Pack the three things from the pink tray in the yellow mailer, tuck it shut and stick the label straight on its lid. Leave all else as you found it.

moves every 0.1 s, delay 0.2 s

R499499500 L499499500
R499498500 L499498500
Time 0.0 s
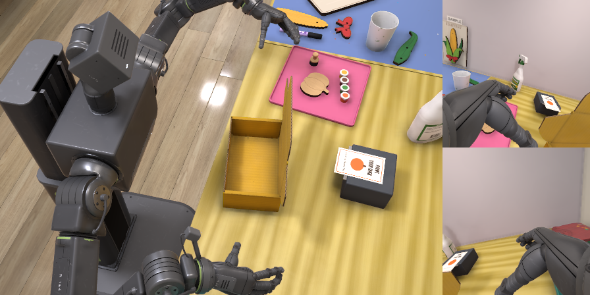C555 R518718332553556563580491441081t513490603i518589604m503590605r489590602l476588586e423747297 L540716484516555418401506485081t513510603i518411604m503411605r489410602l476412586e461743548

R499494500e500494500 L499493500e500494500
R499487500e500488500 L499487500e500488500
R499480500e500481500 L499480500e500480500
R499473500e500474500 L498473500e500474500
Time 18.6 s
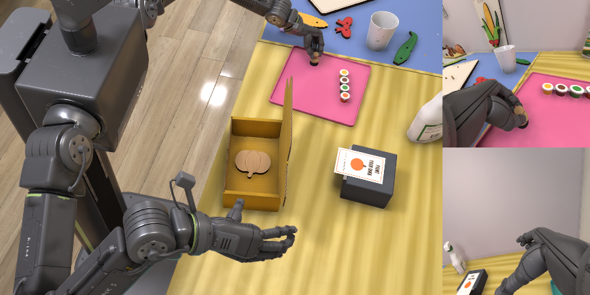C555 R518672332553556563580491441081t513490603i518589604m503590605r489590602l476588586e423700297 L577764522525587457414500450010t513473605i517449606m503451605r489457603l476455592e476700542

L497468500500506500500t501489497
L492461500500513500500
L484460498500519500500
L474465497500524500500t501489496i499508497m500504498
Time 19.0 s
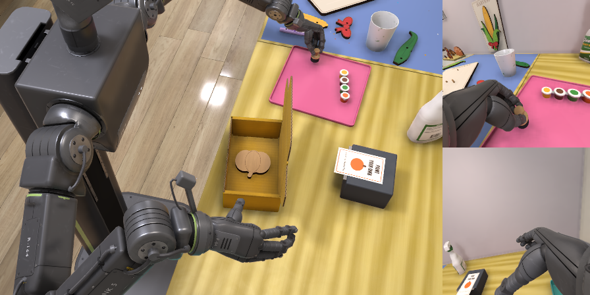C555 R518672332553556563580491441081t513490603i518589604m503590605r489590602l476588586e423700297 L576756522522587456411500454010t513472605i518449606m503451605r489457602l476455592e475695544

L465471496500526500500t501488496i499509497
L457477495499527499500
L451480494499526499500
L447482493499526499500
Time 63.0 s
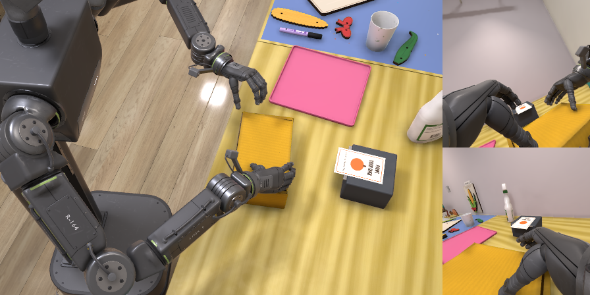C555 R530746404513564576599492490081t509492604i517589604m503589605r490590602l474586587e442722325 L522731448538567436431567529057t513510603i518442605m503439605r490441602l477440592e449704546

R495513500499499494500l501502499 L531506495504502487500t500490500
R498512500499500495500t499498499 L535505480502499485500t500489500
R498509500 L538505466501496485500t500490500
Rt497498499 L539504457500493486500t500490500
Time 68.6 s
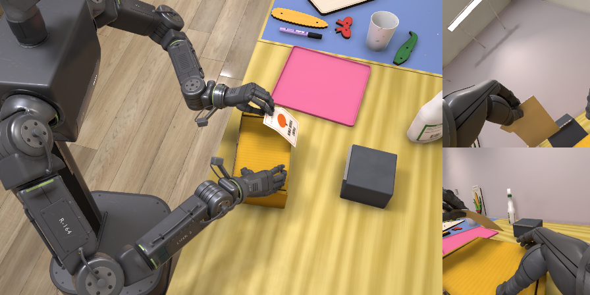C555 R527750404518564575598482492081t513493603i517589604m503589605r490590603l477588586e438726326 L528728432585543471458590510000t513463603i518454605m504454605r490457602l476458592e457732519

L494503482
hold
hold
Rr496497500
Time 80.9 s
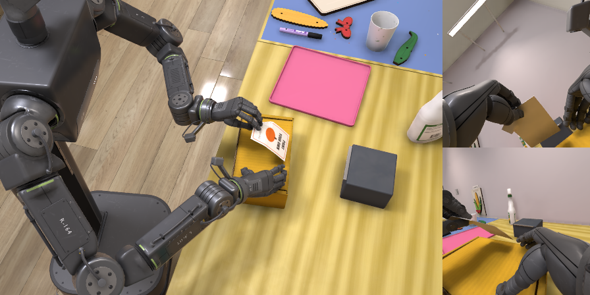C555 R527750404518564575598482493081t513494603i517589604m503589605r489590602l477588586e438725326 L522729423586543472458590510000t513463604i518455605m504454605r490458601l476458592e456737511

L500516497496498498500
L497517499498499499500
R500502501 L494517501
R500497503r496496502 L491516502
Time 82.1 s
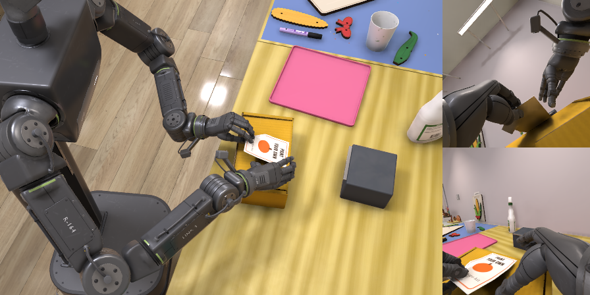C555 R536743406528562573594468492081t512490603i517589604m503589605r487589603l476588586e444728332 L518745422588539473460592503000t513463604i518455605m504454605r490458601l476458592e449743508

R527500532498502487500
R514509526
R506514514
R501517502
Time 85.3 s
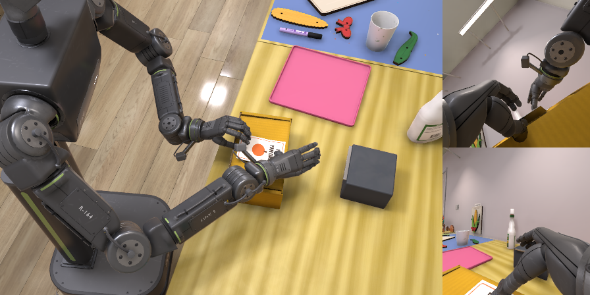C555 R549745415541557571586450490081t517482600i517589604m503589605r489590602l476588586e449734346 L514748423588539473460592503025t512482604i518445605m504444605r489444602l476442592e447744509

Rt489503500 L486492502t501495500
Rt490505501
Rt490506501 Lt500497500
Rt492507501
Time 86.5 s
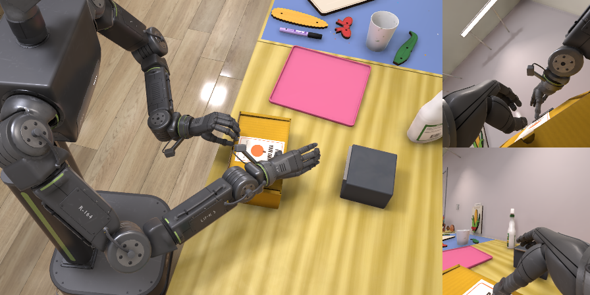C555 R549746415541557571586450490081t517494604i517589604m503589605r489590602l476588586e449734346 L509745424587542473458591504020t512477605i518445605m504444605r489444602l476442592e446743511

L540498495506507516500
Rt494499499 L539501495506506515500
Rt494498499 L528507497504505511500
Rt494497499 L515513498
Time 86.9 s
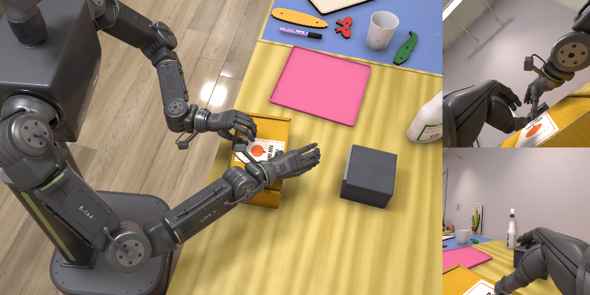C555 R549746415542557571586450490081t516495604i517589604m503589605r489590602l476588586e449734346 L519744422579555471446584511020t512477605i518445605m504444605r489444602l476442592e453739511

Rt494497499 L506517499501501503500
L501514500
Rt494497498 L500500500
L496486501
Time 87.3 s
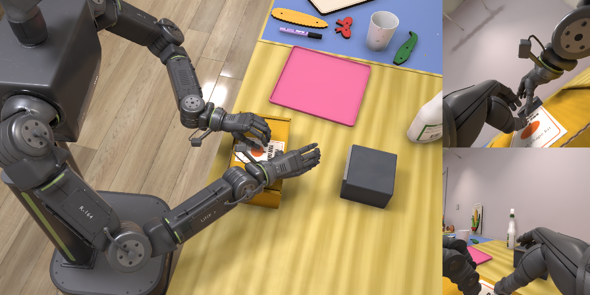C555 R549746415542557571586450490081t516495604i517589604m503589605r489590602l476588586e448734346 L526747421572563470439578517020t512477605i518445605m504444605r489444602l476442592e457737511

Rt494496498 L483483503
Rt494497499 L470489505
L471502505
Rt494498499 L481512504
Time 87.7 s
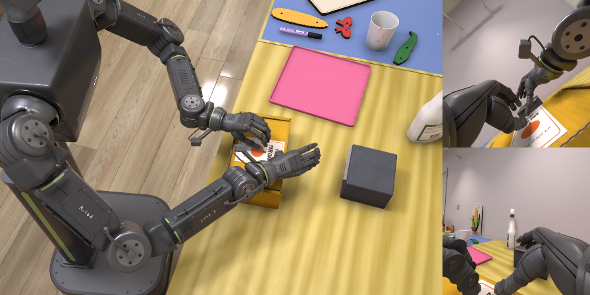C555 R549746415542557571586450490081t516494603i517589604m503589605r489590602l476588586e448734346 L525746421571563470439577517020t512477605i518445605m504444605r489444602l476442592e457736511

Rt494499499 L492516501
L497516500
Rt494499500 L499511500
Rt494499500
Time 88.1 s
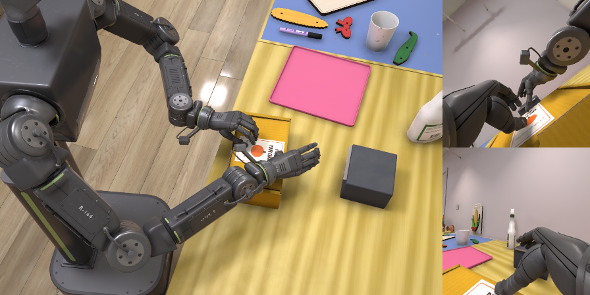C555 R549746415542557571586450490081t516495603i517589604m503589605r489590602l476588586e448734346 L518748423571563470439577517020t512477605i518445605m504444605r489444602l476442592e453738513

hold
Rt494499499 Lt500505501
Lt500506501
Lt500507501
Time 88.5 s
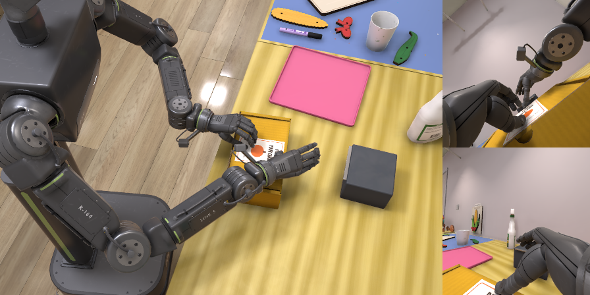C555 R549746415542557571586450490081t516495603i517589604m503589605r489590602l476588586e448734346 L518750423571563470439577517016t513473603i518445605m504444605r489444602l476442592e452739514

Lt500508501
Lt500509501
Lt500510502
Lt499511502
hold
Lt499512502
hold
Lt499513502
Rt493499500 Lt499514502
hold
Lt499515502
Rt493499499 L500500500
L500493500t499516502
R500499501 L500484500t499516502
R501492506 L500478500
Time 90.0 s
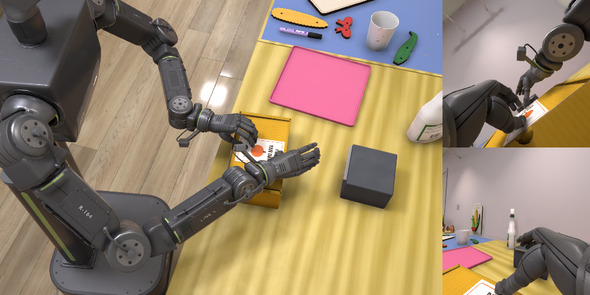C555 R549746415542557571586450490081t515495604i517589604m503589605r489590602l476588586e448734346 L518749423572563470439577517017t513474604i518445605m504444605r489444602l476442592e452738513

R502483509 L498472504
R501473508e509491499 L494466518t500495499
R498465501t501497501 L490462535t501494499i500495501m500495501r500495500l501495500
R493460483t503496501 L486465550t501500499i500489501m500490501r500490500l501489500
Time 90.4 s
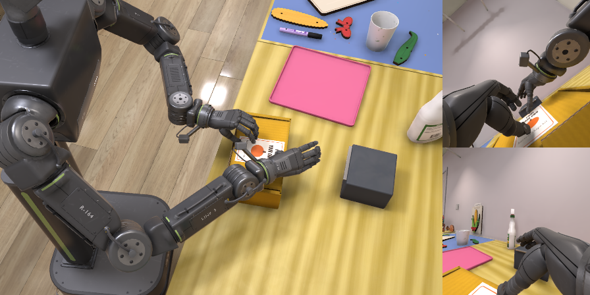C555 R550743417542557570586450490081t509494603i517589604m503589605r489590602l476588586e450734347 L518743423571563470439577517032t512489606i518445605m504444605r489444602l476442592e454736516

R488459466t504496500 L484470559t500509499i500484500m500485500r500485500l500485500
R480465451 L483474564t500514500i500483500m500483500r500483500l500487499
R473473443t501499500 L484479560t500517500i500483500m500482500r500482500l500488497
R467479439 L489485542t500517499i500484499m500482500r500483500l500489496
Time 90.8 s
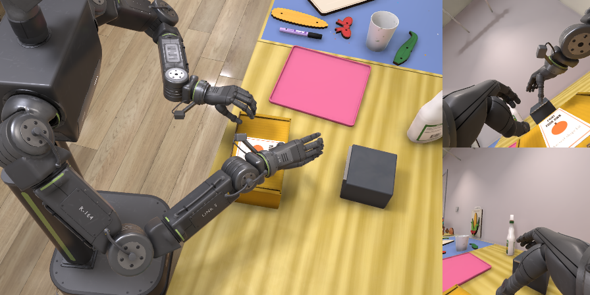C555 R549733413542557570586449490081t512490603i517589604m503589605r489590602l476588586e450729341 L515733436571563470439577517041t513488605i518434606m504434606r489434602l477431592e452729527

R467484443 Lt500512498r501490500l500489495
R476490460 L497497508i500493498m500493499r501493499l500492496
R487495478
Lm500499500r500498500
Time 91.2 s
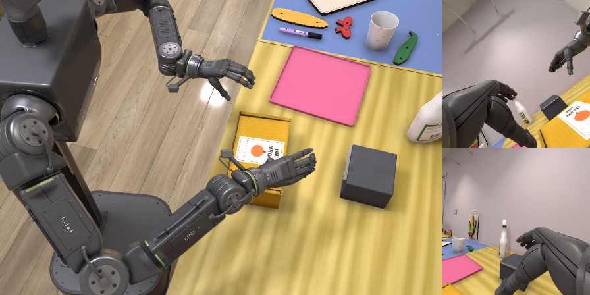C555 R539725393542557570585449490081t513489603i517589604m503589605r489590602l476588586e438720321 L511728452571563470439577517081t512509604i518413605m503412606r489412603l477415587e444717542

hold
hold
hold
hold
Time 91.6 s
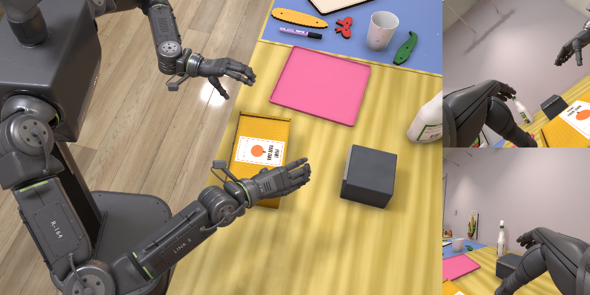C555 R537724390542557570586449490081t513489603i517589604m503589605r489590602l476588586e437718319 L511728452571563470439577517081t512510603i518410604m503410605r490410602l477412586e444717542

hold
R499499499
L498500500
hold
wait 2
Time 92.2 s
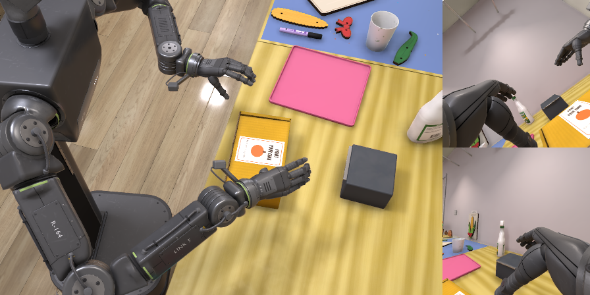C555 R537724389542557570586449490081t513489603i517589604m503589605r489590602l476588586e437718319 L511728452571563470439577517081t512510603i518410604m503410605r490410602l477412586e444717542

hold
hold
hold
hold
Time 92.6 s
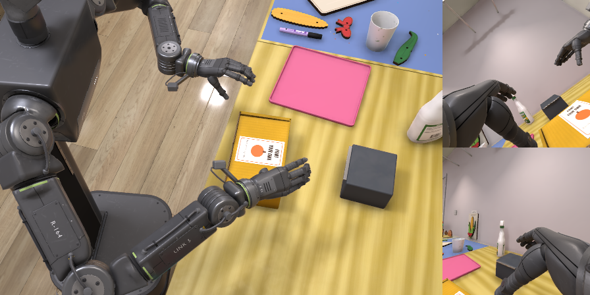C555 R537724389542557570586449490081t513489603i517589604m503589605r489590602l476588586e437718319 L511728452571563470439577517081t512510603i518410604m503410605r490410602l477412586e444717542

hold
hold
hold
hold
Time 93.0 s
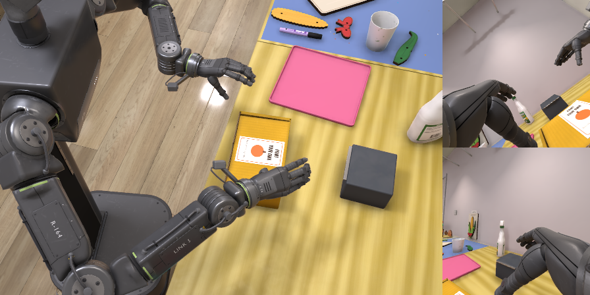C555 R537724389542557570586449490081t513489603i517589604m503589605r489590602l476588586e437718319 L511728452571563470439577517081t512510603i518410604m503410605r490410602l477412586e444717542

hold
hold
hold
hold
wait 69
done
